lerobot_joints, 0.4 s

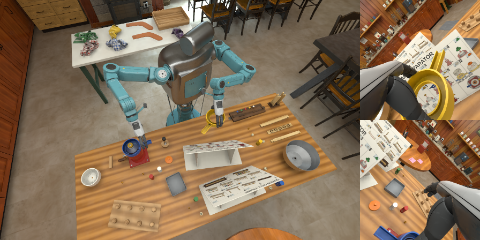R joints 68 123 -55 119 97 -56 19, 328 -539 338, 0 0 -100, 97 -25 0, 96, tips 15 -27 114, 21 121 115, 4 122 116. L joints 97 3 -74 97 57 -93 67, 466 -95 325, 0 0 -100, -93 37 0, 96, tips 15 19 119, 21 -113 121, 4 -110 124. Torso joints 315. Base. Camera 790 -567 1233, -42 26 -87, 56 83 -2
{"right_j1.pos": 67.9, "right_j2.pos": 122.9, "right_j3.pos": -54.9, "right_j4.pos": 119.1, "right_j5.pos": 97.1, "right_j6.pos": -56.0, "right_j7.pos": 19.0, "right_grip.pos": 100, "right_thumb_x.pos": 14.6, "right_thumb_y.pos": -27.2, "right_thumb_z.pos": 114.0, "right_index_x.pos": 21.0, "right_index_y.pos": 121.3, "right_index_z.pos": 114.7, "right_middle_x.pos": 4.2, "right_middle_y.pos": 121.7, "right_middle_z.pos": 115.6, "left_j1.pos": 96.8, "left_j2.pos": 2.5, "left_j3.pos": -73.7, "left_j4.pos": 96.6, "left_j5.pos": 56.7, "left_j6.pos": -92.9, "left_j7.pos": 66.6, "left_grip.pos": 100, "left_thumb_x.pos": 15.2, "left_thumb_y.pos": 18.8, "left_thumb_z.pos": 119.3, "left_index_x.pos": 21.2, "left_index_y.pos": -113.2, "left_index_z.pos": 120.7, "left_middle_x.pos": 4.3, "left_middle_y.pos": -109.5, "left_middle_z.pos": 123.5, "t1.pos": 315.0, "forward.pos": 0.0, "left.pos": 0.0, "turn_left.pos": 0.0}

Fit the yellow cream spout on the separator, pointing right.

{"right_j1.pos": 68.1, "right_j2.pos": 122.9, "right_j3.pos": -55.4, "right_j4.pos": 118.5, "right_j5.pos": 97.4, "right_j6.pos": -55.7, "right_j7.pos": 18.3, "right_grip.pos": 100, "right_thumb_x.pos": 14.8, "right_thumb_y.pos": -27.4, "right_thumb_z.pos": 113.8, "right_index_x.pos": 21.0, "right_index_y.pos": 121.4, "right_index_z.pos": 114.7, "right_middle_x.pos": 4.2, "right_middle_y.pos": 121.8, "right_middle_z.pos": 115.0, "left_j1.pos": 96.9, "left_j2.pos": 1.9, "left_j3.pos": -73.9, "left_j4.pos": 96.0, "left_j5.pos": 56.6, "left_j6.pos": -92.9, "left_j7.pos": 66.6, "left_grip.pos": 100, "left_thumb_x.pos": 14.1, "left_thumb_y.pos": 10.4, "left_thumb_z.pos": 121.2, "left_index_x.pos": 20.2, "left_index_y.pos": -98.2, "left_index_z.pos": 125.7, "left_middle_x.pos": 5.0, "left_middle_y.pos": -102.8, "left_middle_z.pos": 124.7, "t1.pos": 315.1, "forward.pos": 0.0, "left.pos": -17.7, "turn_left.pos": -1.6}
